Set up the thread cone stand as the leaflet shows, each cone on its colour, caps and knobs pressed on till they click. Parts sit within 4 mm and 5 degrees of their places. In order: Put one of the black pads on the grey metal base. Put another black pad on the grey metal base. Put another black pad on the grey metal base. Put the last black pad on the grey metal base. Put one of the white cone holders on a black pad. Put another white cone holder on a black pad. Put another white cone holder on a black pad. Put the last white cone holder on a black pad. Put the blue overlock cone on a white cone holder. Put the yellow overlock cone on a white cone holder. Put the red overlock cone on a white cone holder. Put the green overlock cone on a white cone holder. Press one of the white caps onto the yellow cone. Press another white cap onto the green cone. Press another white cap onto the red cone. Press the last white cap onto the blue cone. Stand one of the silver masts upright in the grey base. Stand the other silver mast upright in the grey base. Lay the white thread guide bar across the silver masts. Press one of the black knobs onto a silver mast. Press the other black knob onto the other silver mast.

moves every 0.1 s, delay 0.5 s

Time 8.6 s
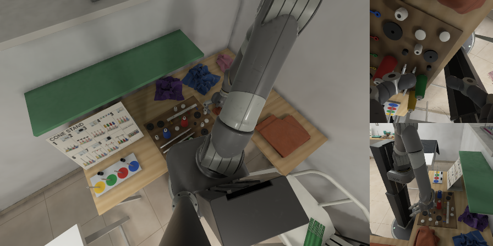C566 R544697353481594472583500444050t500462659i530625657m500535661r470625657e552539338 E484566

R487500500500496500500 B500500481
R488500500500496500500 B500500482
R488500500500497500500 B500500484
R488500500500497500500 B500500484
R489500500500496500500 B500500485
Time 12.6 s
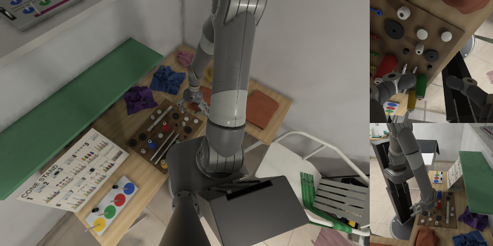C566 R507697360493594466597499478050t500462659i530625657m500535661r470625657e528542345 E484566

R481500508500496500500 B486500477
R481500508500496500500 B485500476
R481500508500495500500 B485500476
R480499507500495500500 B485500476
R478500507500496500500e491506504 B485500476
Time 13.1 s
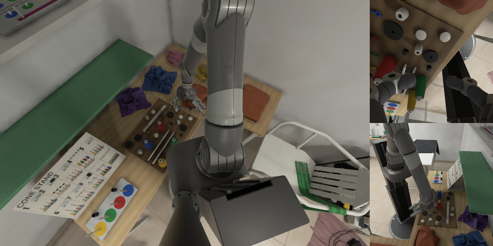C566 R498697365495594466599500484050t500462659i530625657m500535661r470625657e522544347 E484566

R478500507500496500500 B485500475
R479500507500495501500 B485500475
R478500506500495501500 B485500476
R478500505500495500500 B485500476
R478500504500495500500 B486501476
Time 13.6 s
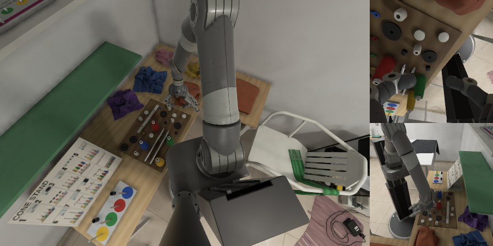C566 R487696369498594466600500493050t500462659i530625657m500535661r470625657e515547349 E484566

R478500504501496500500 B486501477
R478500504500496500500 B486500479
R478500502500495500500 B486500479
R479500502500495500500 B487500478
R481500502500496501500 B487500479
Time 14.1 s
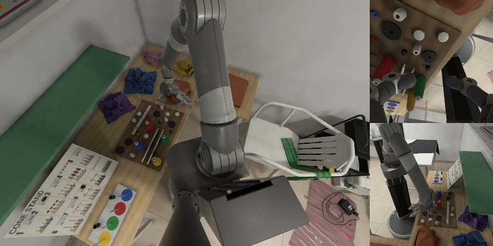C566 R475696372501594465600500503050t500462659i530625657m500535661r470625657e509551351 E484566

R481500502500496501500 B488500481
R480500501501496500500 B489500481
R481500500500496500500 B489500482
R483500500500496500500 B490500484
R484500499500497500500e493505500 B491500485
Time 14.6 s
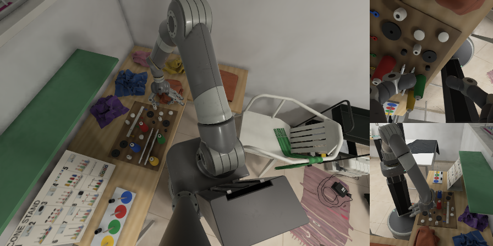C566 R463696374504594466599500511050t500462659i530625657m500535661r470625657e501555351 E484566

R484500498500497500500e494505501 B491500486
R486500499500497500500 B492500488
R488500499500497500500 B493500489
R489500499 B494500490
R490500498500498501500 B494500492
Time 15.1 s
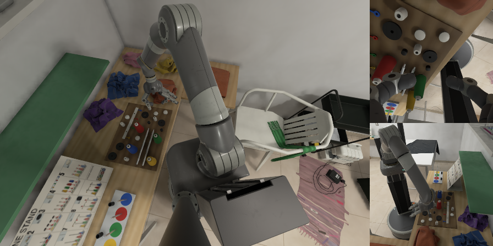C566 R453696374507594466598500519050t500462659i530625657m500535661r470625657e495558351 E484566

R491500498500498501500 B495500494
R492500498500498500500 B497500495
R494500498 B498500496
R495500498500499500500
R497500497 B499500499
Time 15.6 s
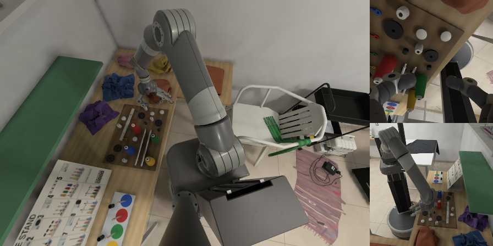C566 R446697373508594467597500524050t500462659i530625657m500535661r470625657e491561351 E484566

R498500497500499500500
R498500498
hold
hold
hold
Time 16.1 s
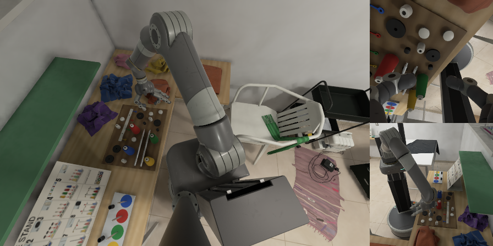C566 R442697372509594467596500527050t500462659i530625657m500535661r470625657e489562350 E484566

E508500
E529499
E559498
E590498
E618497
E638497
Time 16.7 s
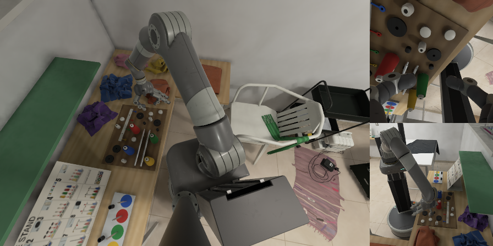C566 R441697372509594467596500527050t500462659i530625657m500535661r470625657e488562350 E484566

E649496
E649496
E638496
E618497
E590498
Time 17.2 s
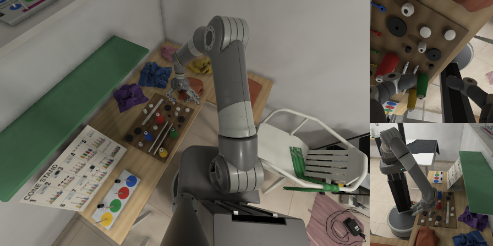C565 R502697383495594466599500486050t500462659i530625657m500535661r470625657e536562344 E508565

E555499
hold
hold
hold
hold
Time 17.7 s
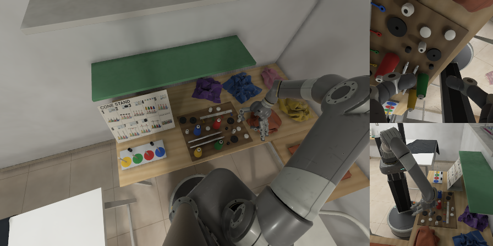C564 R603697341473594479562500422050t500462659i530625657m500535661r470625657e601562289 E551564

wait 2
R496507497500498499500
R492517494501496497500
R487529489503494494500
R483537485504493493500
R481540483504492493500
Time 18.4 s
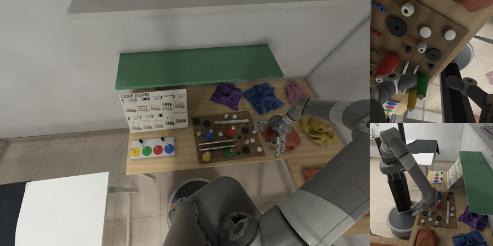C564 R616697326470594482551500414050t500462659i530625657m500535661r470625657e607562275 E559564

R482538484505492493500
R486529488504494495500
R491518492503497497500
R496508496
hold
